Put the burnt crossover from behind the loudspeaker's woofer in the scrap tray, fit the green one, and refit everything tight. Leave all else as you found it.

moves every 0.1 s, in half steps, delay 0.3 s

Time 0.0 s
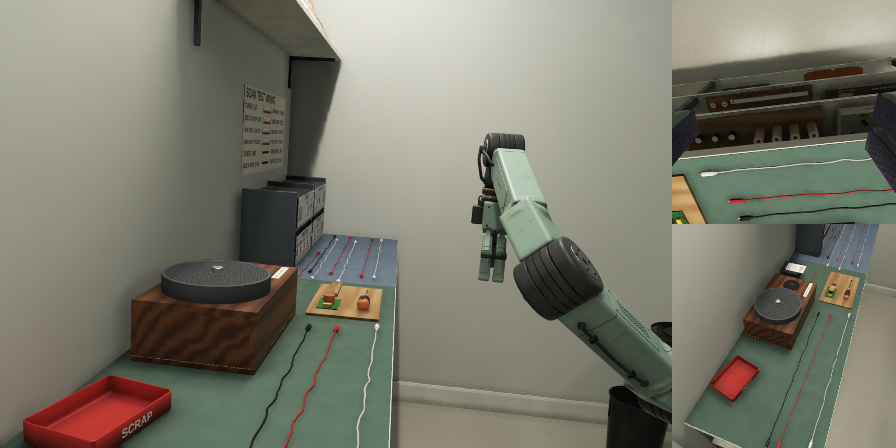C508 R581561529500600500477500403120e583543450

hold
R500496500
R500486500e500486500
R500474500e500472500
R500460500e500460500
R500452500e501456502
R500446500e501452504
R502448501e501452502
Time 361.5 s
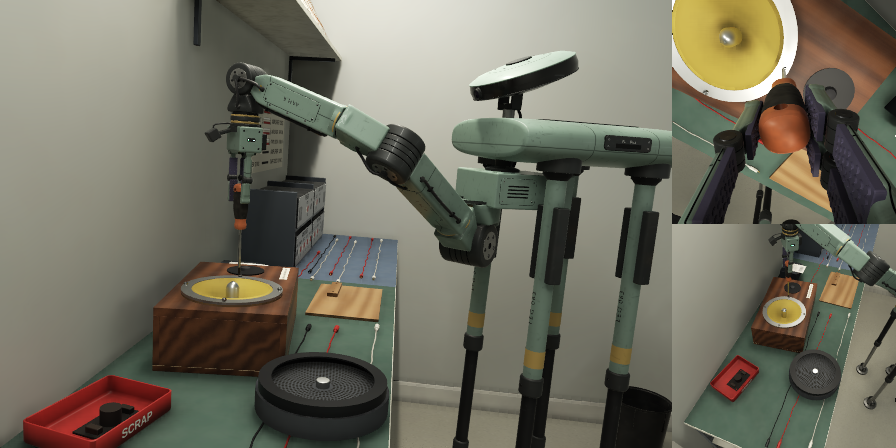C508 R449533561499600500432500573031e530505537

R502508501501424498500
R500514500
R500512500
R501506498498500499500
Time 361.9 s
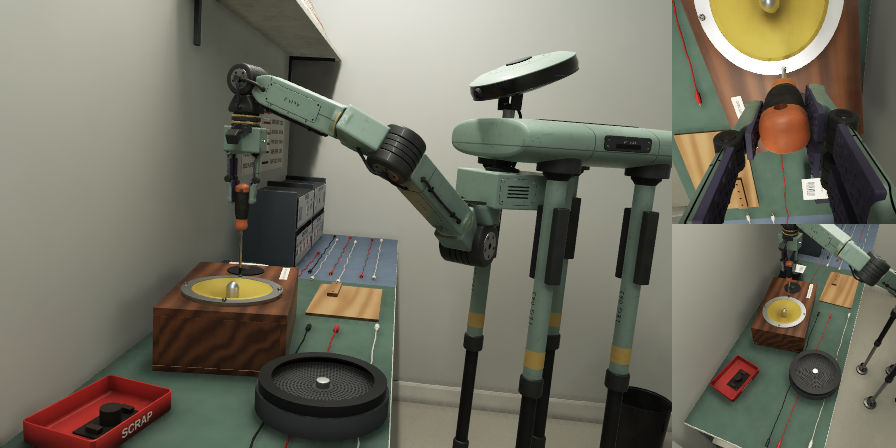C508 R450533561500600499400500509031e530505536

hold
hold
R499506498498548499500
R496506499498596499500
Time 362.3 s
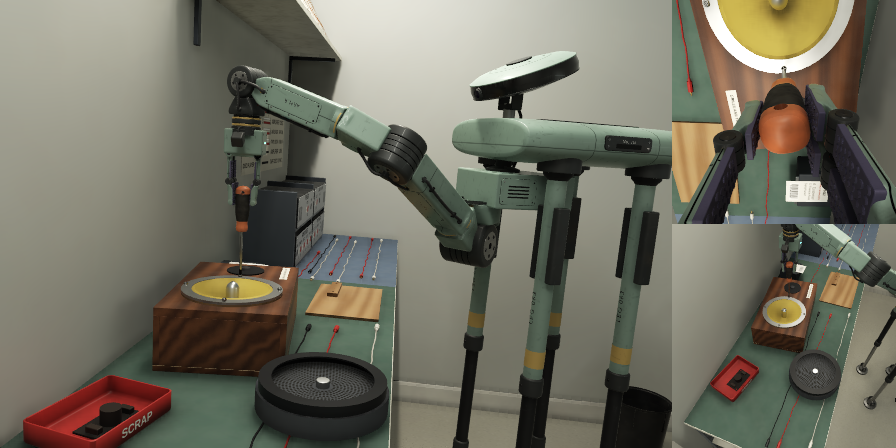C508 R450534561500600500400500506031e530505536

R496506499498622499500
R496506499498622499500
R496506499500624500500
R496506499500622500500
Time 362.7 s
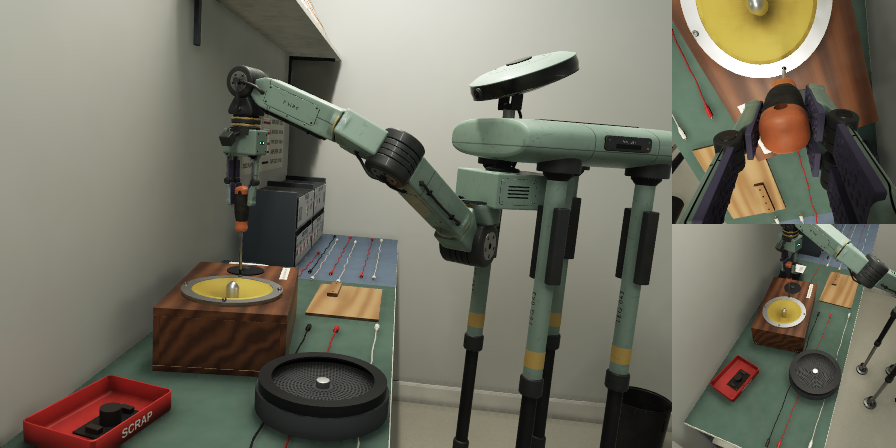C508 R449534562500600500416500555031e528508535

R498506499500622500500
R498506499498622499500
R498506501498622501500
R498506501498626501500
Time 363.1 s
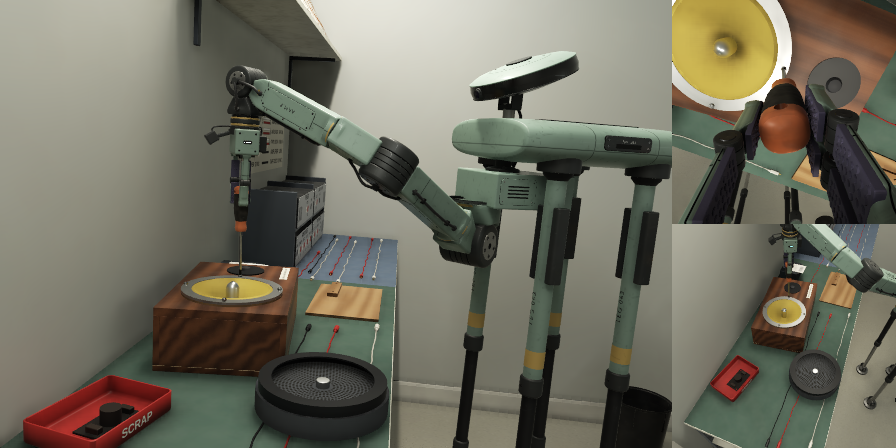C508 R449534562500600500477500597031e526511534

R500506500499626502500e498510493
R498506499499624502500e501502496
R500506500499624502500
R499506502498624501500e501500498
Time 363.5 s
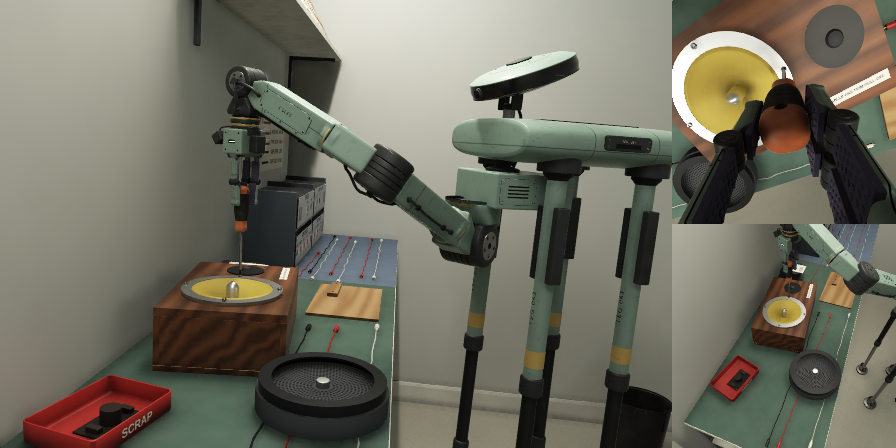C508 R449534562500600501566500575031e524515534

R499506502499628502500e503498497
R500506500499620502500e505498497
R498506499499596502500
R498500499500496500500
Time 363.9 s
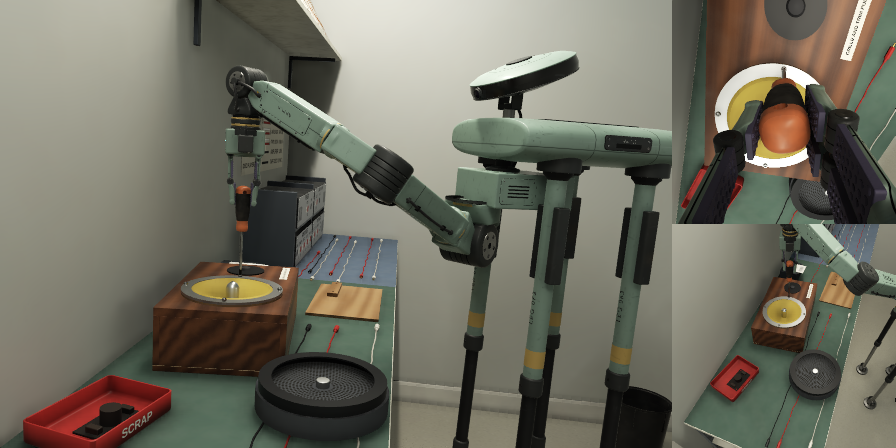C508 R450534563501600501600499500031e524514534

hold
hold
hold
hold
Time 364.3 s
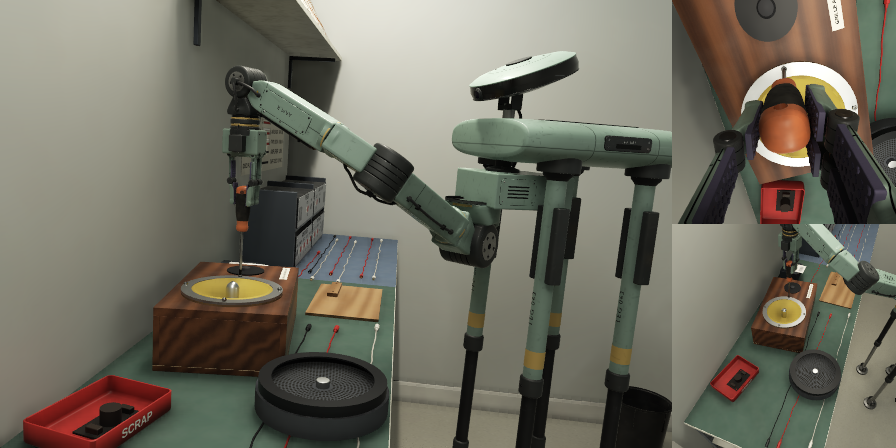C508 R449534563501600501598499482031e524514534

R501500502499502502500
R503500503499506502500
hold
hold
hold
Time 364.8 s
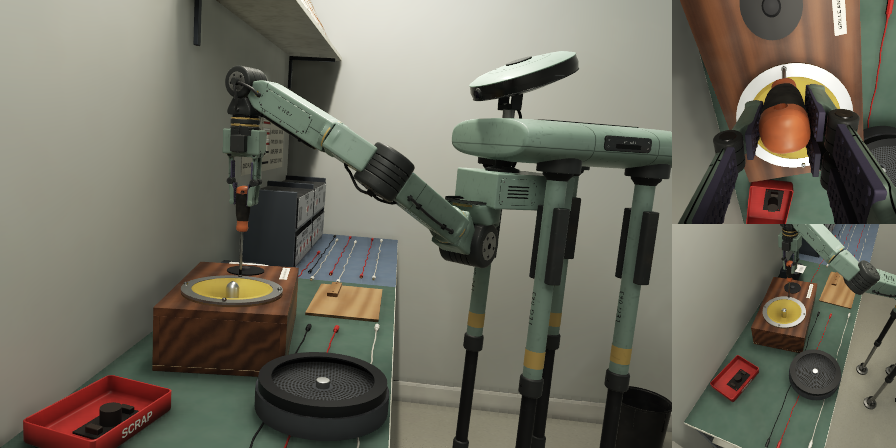C508 R450534563500600500598500481031e525514534

R499496502
R499490502
R500486500
R500486500e505486505
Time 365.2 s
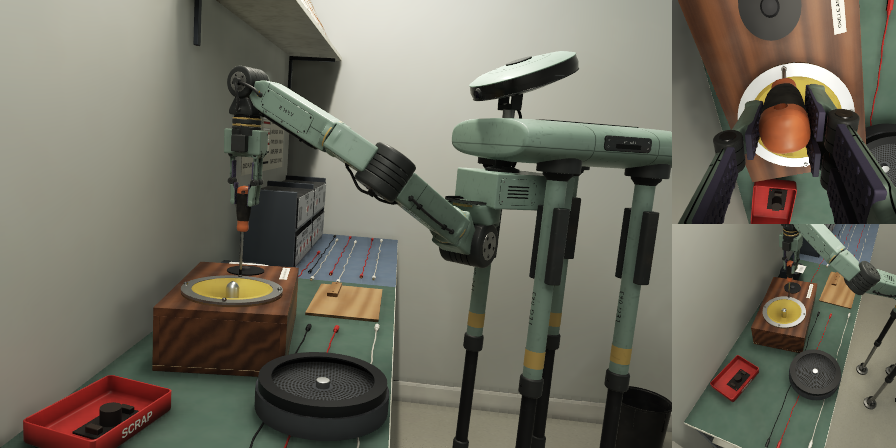C508 R450534563500600500598500479031e525514534

hold
R500496500
hold
hold
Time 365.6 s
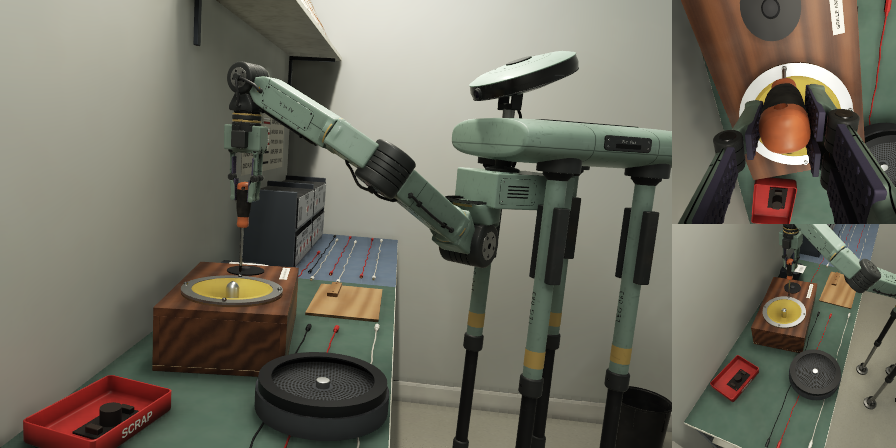C508 R450531563500600501598500479031e525512535

R509496498498456499500
R514492495498414499500
R519490493499388502500
R519490493500386500500
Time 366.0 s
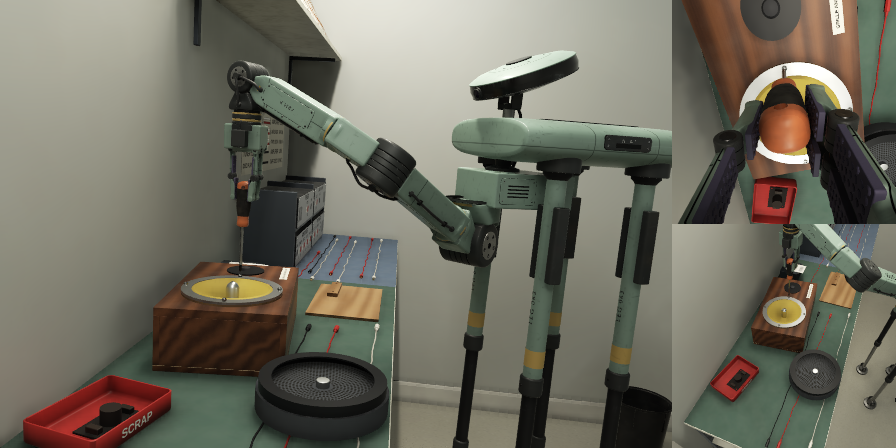C508 R450531563500600500599500489031e526511535

R519490491500386500500
R521490493500384500500
R521490491500382500500e527482493
R523490492500382500500e520494489
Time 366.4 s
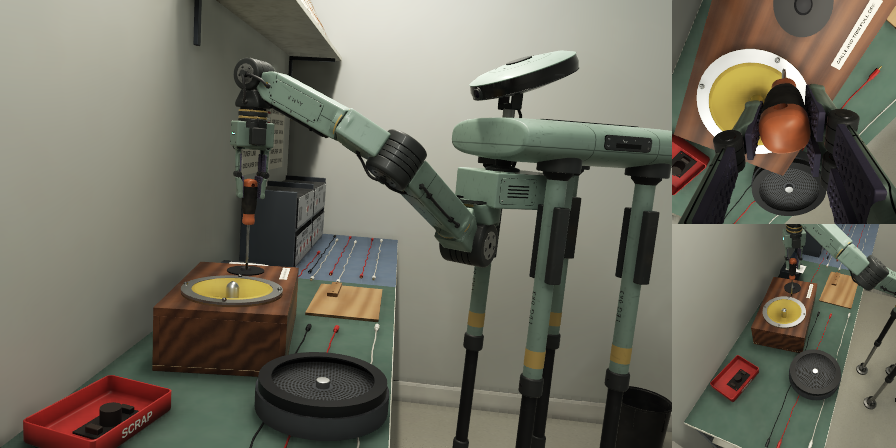C508 R454530562500600500584500554031e530507534

R521492491500386500500e516500488
R523496492500382500500e518500486
R525498492500386500500e518500486
R525498492500386500500e521500485
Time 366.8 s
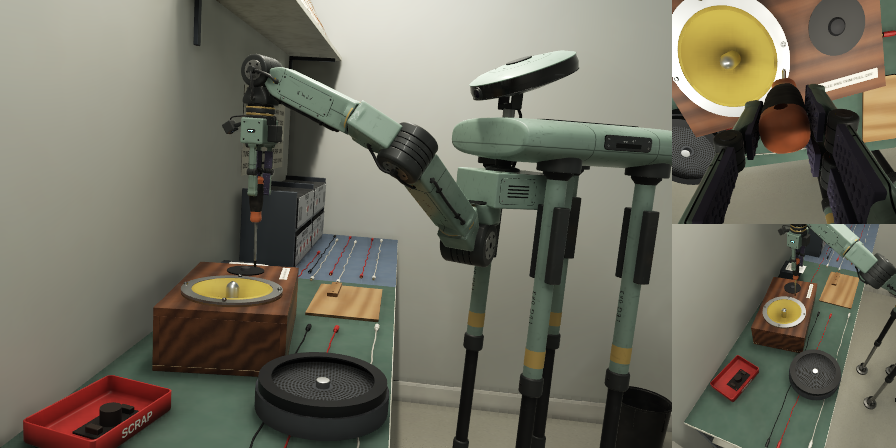C508 R458528560500600500517500599031e535504533

R525500492501382498500e521498485
R524500494501386498500e520498487
R524500494500386500500e520498487
R524498496500392500500e520500487
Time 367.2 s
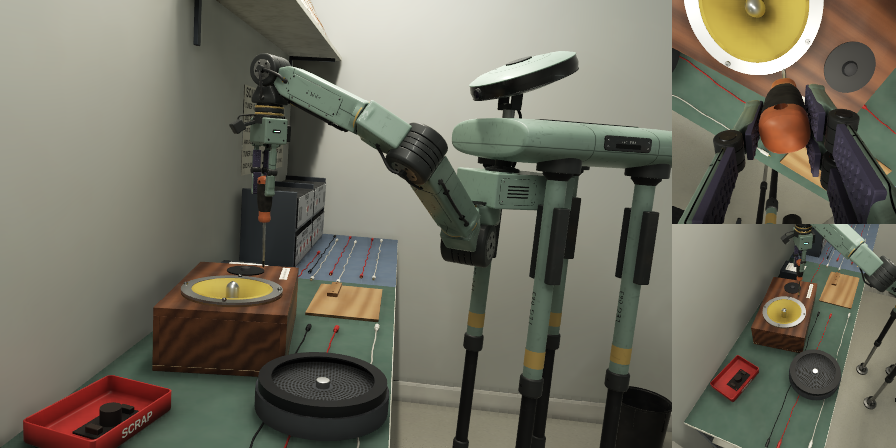C508 R464527558500600500432500573031e540503529

R519498497500410500500e517500490
R513500497501436498500e510500494
R507500498500464500500e507500498
R502500499500488500500
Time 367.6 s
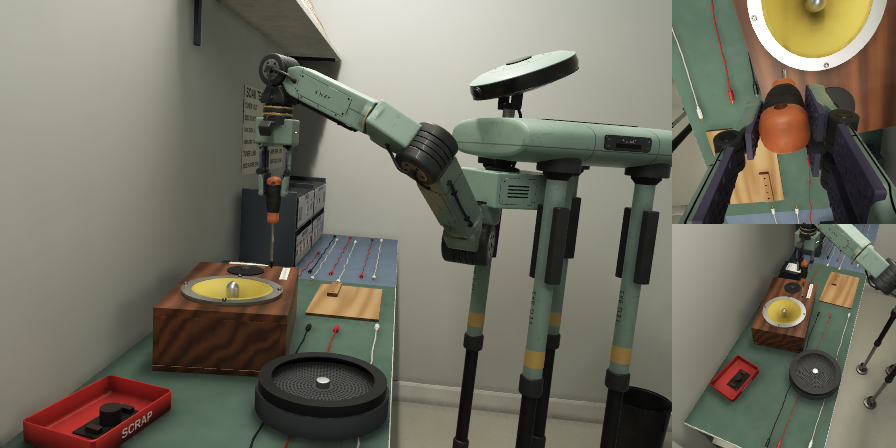C508 R468527558500600500400500508031e544503526

hold
hold
hold
B501503499
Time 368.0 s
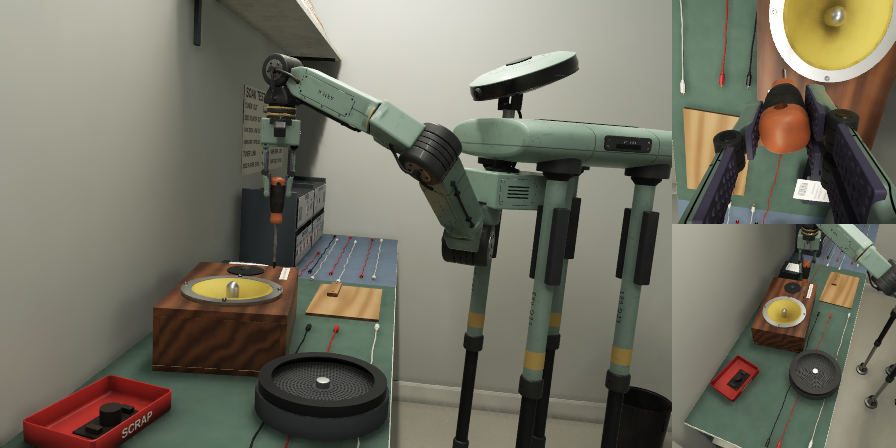C508 R469527557500600500400500492031e545503526

B504509497
B507516494
B510523492
B513528490
R500498500 B515533488
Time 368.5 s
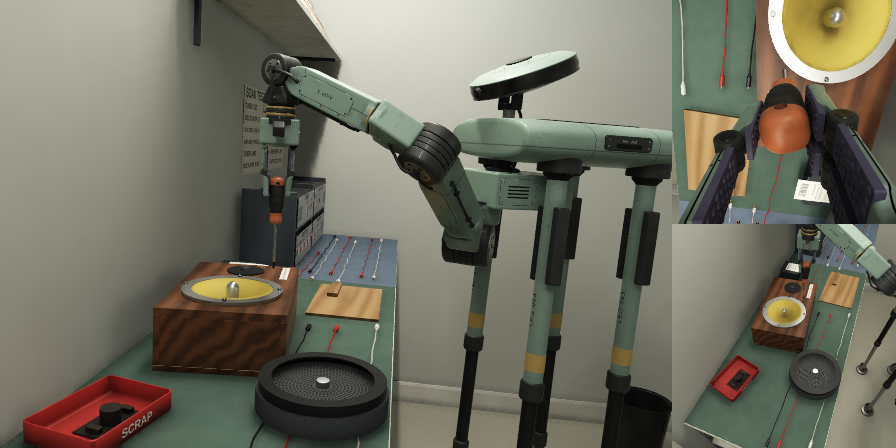C508 R468527555500600500400500493031e544503523

B517536486
R500500500 B518540485
B519541485
B520543484
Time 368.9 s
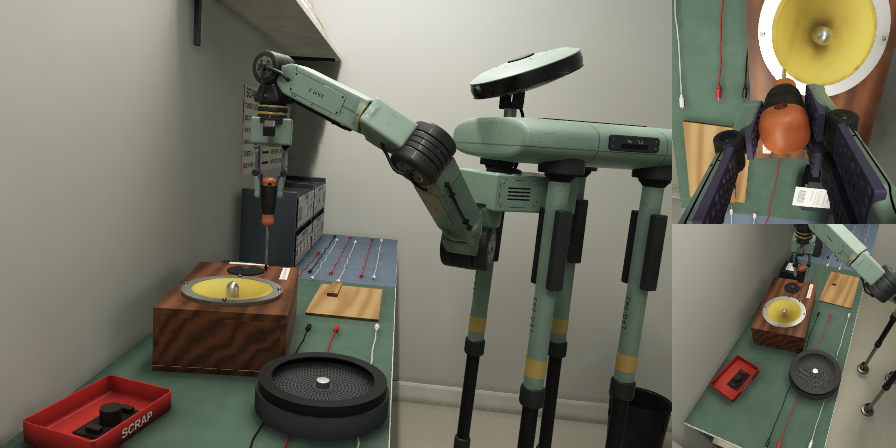C508 R464527547500600500400500497031e539503512

B520543484
B519542485
B518539486
B517536486
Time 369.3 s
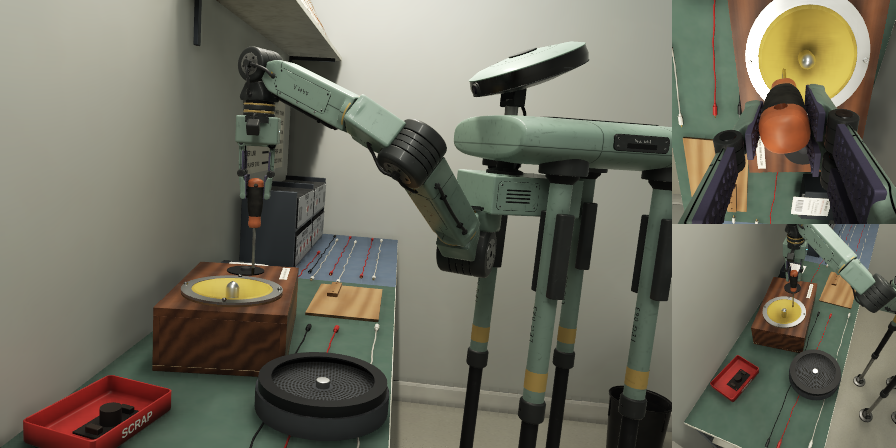C508 R458527536500600500400500501031e531503498

B515532488
B512527490
B509522492
B506515494
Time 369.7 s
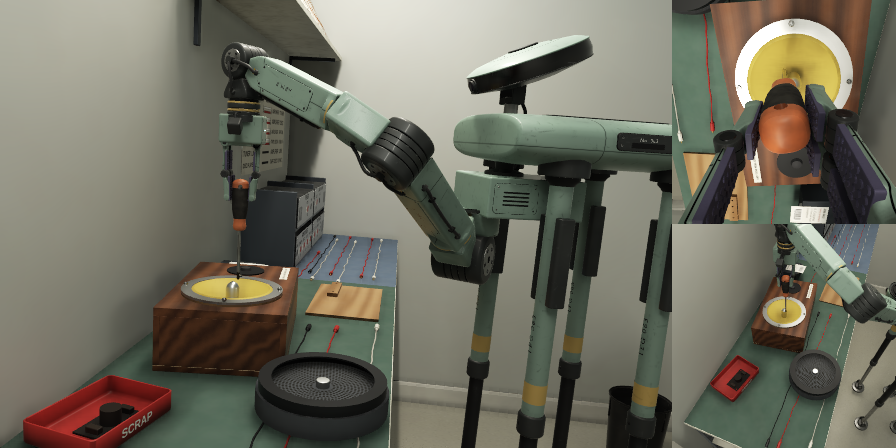C508 R453528526500600500400500505031e525503486

B504508497
hold
hold
hold
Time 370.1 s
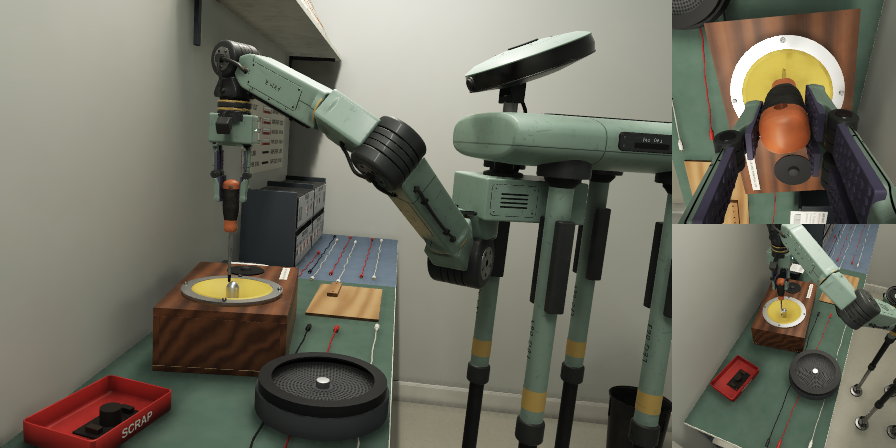C508 R451528522500600500400500507031e522503481

hold
hold
R500514494500488500500
R501526488500478500500e505516483
R503522490500482500500e500518484
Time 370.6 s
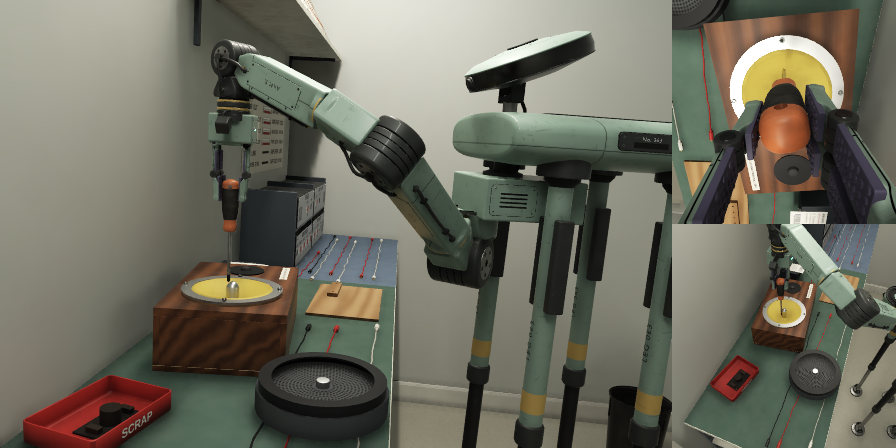C508 R450527522500600500400500507031e521503480

hold
R500498500500498500500
R500498500
R500500494
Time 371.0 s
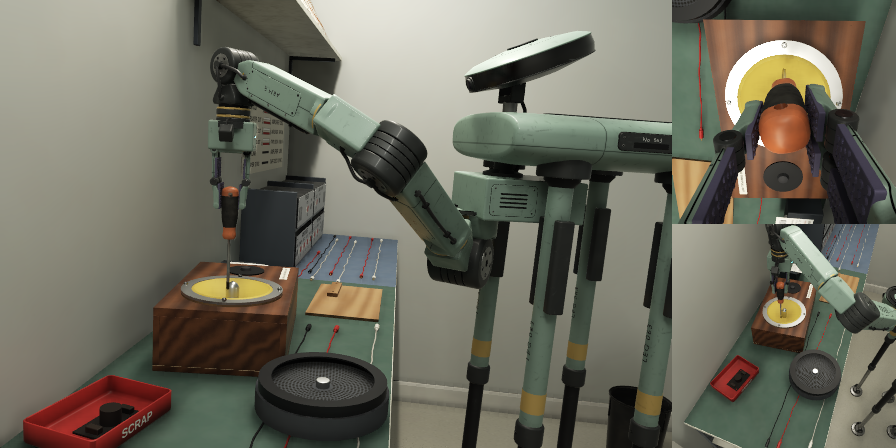C508 R451531521500600500400500496031e522506478

R501502467
R501502442
R501504451
R501508480
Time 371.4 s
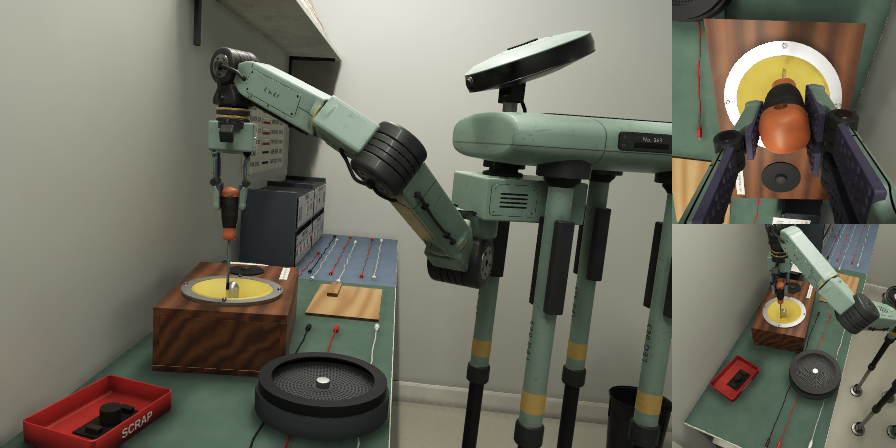C508 R451531520500600500400500496031e522506477

R500512500
R500512500498508499500
R498508499500546500500
R496506499500588500500
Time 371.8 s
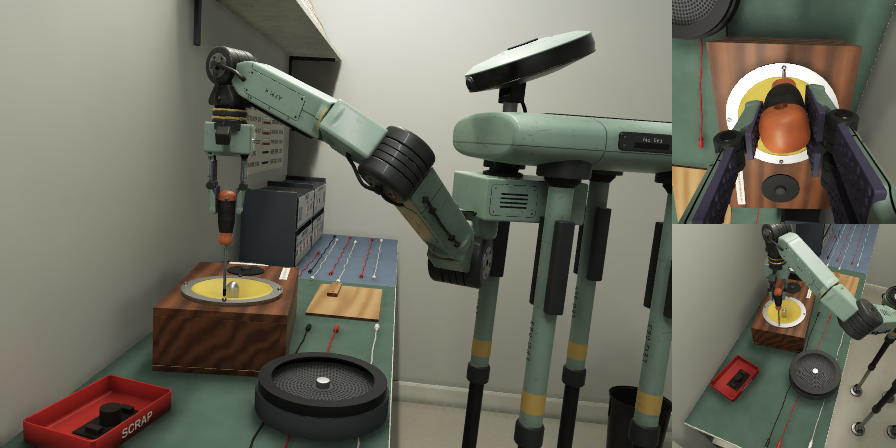C508 R451532512500600500400500496031e525507474

R496506501501610498500
R496506501501616498500
R498506501500618500500e486520496
R498504501500618500500e494506500
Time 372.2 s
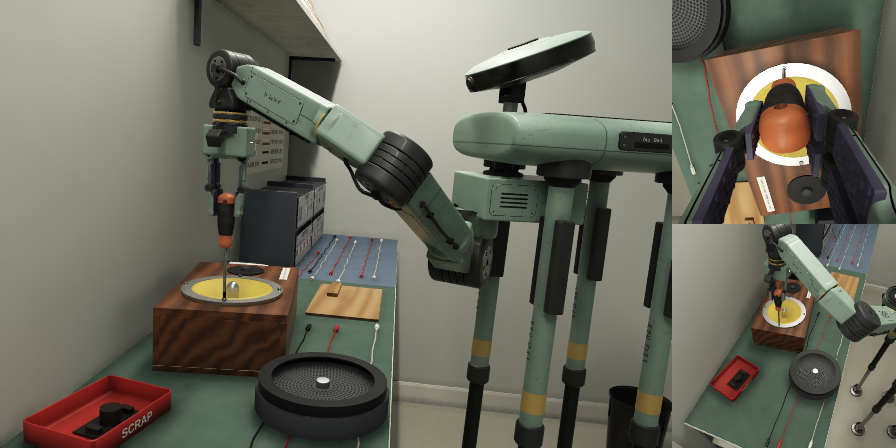C508 R451533512500600500403500526031e523510474

R498504501500618500500e498500501
R497504503498618499500e498500501
R499504504498616499500e498500501
R499504502498618499500e500502500
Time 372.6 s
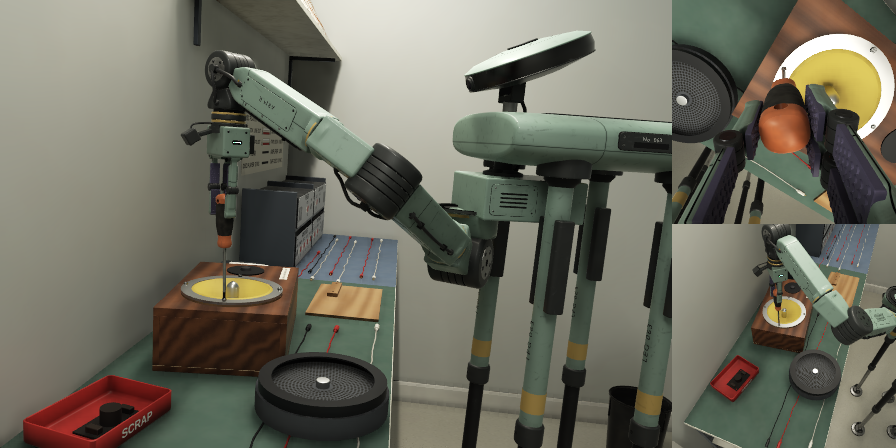C508 R450533513500600500463500593031e520514473

R499504502500618500500e500502500
R499504502500618500500e500502500
R499504502498618501500e501502498
R501504502498618501500e501502498
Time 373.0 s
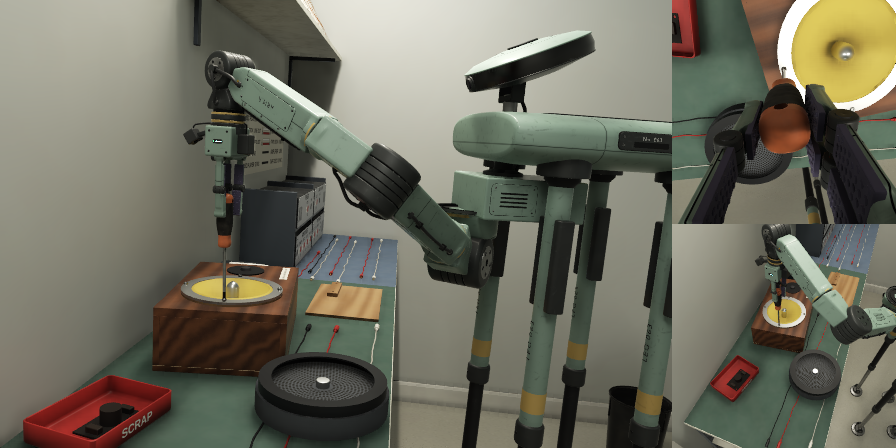C508 R450534514500600500543500590031e519514473

R502504501499616502500e503502497
R502504501499620502500e505500497
R501504498499618502500e503500497
R501504498499620502500e503500497
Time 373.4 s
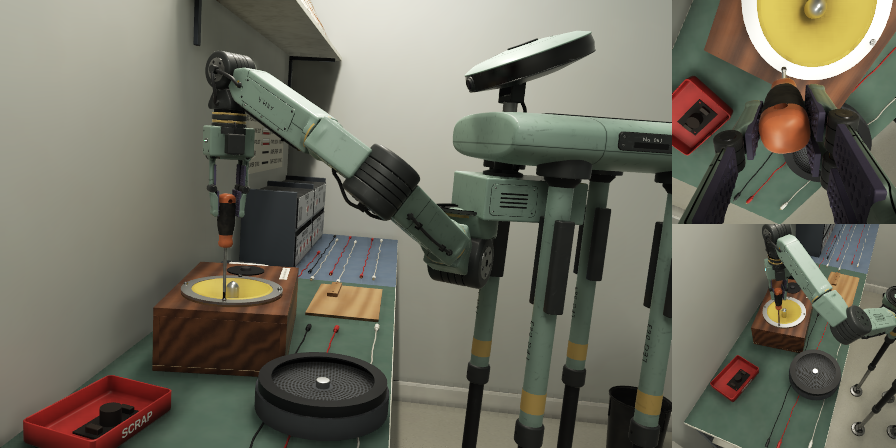C508 R450534514500600500592500539031e519514473

R501504498499616502500e503502495
R501504498499616502500e505502495
R501504498499616502500e505500495
R501504498499618502500e505500497
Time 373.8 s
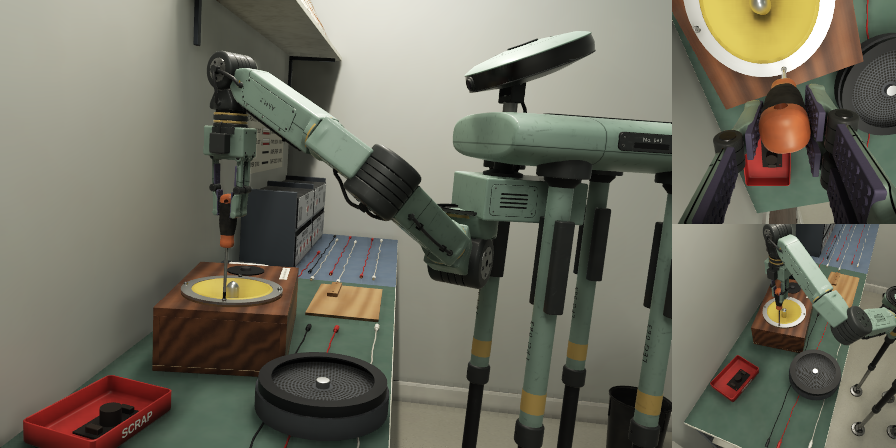C508 R451534514501600500586500448031e520515473

R499504498499618502500e503502497
R499504498500612500500e503502497
R499504498502572501500
hold
